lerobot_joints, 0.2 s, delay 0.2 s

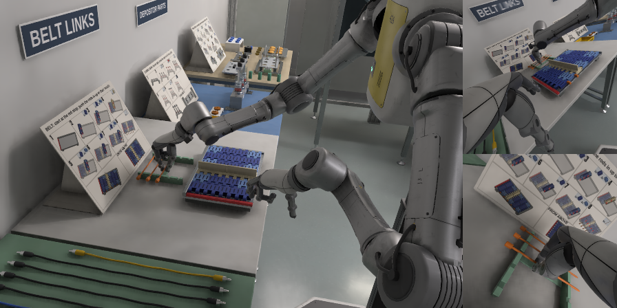R joints 34 17 -46 67 7 -54 53, 721 -134 28, 0 0 -100, 100 0 0, 0, tips 17 41 134, 18 57 136, 7 47 75, -11 44 66. L joints 3 51 -70 136 -15 -56 71, 333 106 125, 0 -26 -97, -93 36 -10, 104, tips 9 10 133, 26 -110 135, 7 -113 135, -11 -44 71. Torso joints 940. Base. Camera 330 960 729, 13 -87 -48, -98 -18 6
{"right_j1.pos": 33.7, "right_j2.pos": 17.2, "right_j3.pos": -46.3, "right_j4.pos": 67.2, "right_j5.pos": 7.3, "right_j6.pos": -54.0, "right_j7.pos": 52.6, "right_grip.pos": 0, "right_thumb_x.pos": 17.0, "right_thumb_y.pos": 41.0, "right_thumb_z.pos": 134.4, "right_index_x.pos": 17.7, "right_index_y.pos": 57.2, "right_index_z.pos": 136.0, "right_middle_x.pos": 6.7, "right_middle_y.pos": 46.9, "right_middle_z.pos": 74.6, "right_ring_x.pos": -10.8, "right_ring_y.pos": 43.7, "right_ring_z.pos": 65.9, "left_j1.pos": 2.6, "left_j2.pos": 51.1, "left_j3.pos": -69.9, "left_j4.pos": 136.4, "left_j5.pos": -15.4, "left_j6.pos": -55.6, "left_j7.pos": 71.1, "left_grip.pos": 100, "left_thumb_x.pos": 8.7, "left_thumb_y.pos": 10.3, "left_thumb_z.pos": 132.9, "left_index_x.pos": 25.5, "left_index_y.pos": -110.5, "left_index_z.pos": 135.5, "left_middle_x.pos": 7.2, "left_middle_y.pos": -112.7, "left_middle_z.pos": 135.3, "left_ring_x.pos": -10.9, "left_ring_y.pos": -43.6, "left_ring_z.pos": 71.1, "t1.pos": 940.3, "forward.pos": 0.0, "left.pos": 0.0, "turn_left.pos": 0.0}

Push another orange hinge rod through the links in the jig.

{"right_j1.pos": 33.7, "right_j2.pos": 17.9, "right_j3.pos": -45.9, "right_j4.pos": 69.3, "right_j5.pos": 7.8, "right_j6.pos": -55.8, "right_j7.pos": 52.2, "right_grip.pos": 0, "right_thumb_x.pos": 16.8, "right_thumb_y.pos": 47.3, "right_thumb_z.pos": 132.7, "right_index_x.pos": 18.7, "right_index_y.pos": 49.2, "right_index_z.pos": 133.3, "right_middle_x.pos": 6.7, "right_middle_y.pos": 47.4, "right_middle_z.pos": 72.1, "right_ring_x.pos": -10.8, "right_ring_y.pos": 44.6, "right_ring_z.pos": 64.0, "left_j1.pos": 2.6, "left_j2.pos": 51.1, "left_j3.pos": -69.9, "left_j4.pos": 136.4, "left_j5.pos": -15.4, "left_j6.pos": -55.6, "left_j7.pos": 71.1, "left_grip.pos": 100, "left_thumb_x.pos": 9.1, "left_thumb_y.pos": 10.6, "left_thumb_z.pos": 133.3, "left_index_x.pos": 25.7, "left_index_y.pos": -112.6, "left_index_z.pos": 135.3, "left_middle_x.pos": 7.2, "left_middle_y.pos": -112.9, "left_middle_z.pos": 135.3, "left_ring_x.pos": -10.8, "left_ring_y.pos": -43.5, "left_ring_z.pos": 71.0, "t1.pos": 940.3, "forward.pos": -0.2, "left.pos": 0.2, "turn_left.pos": 0.0}
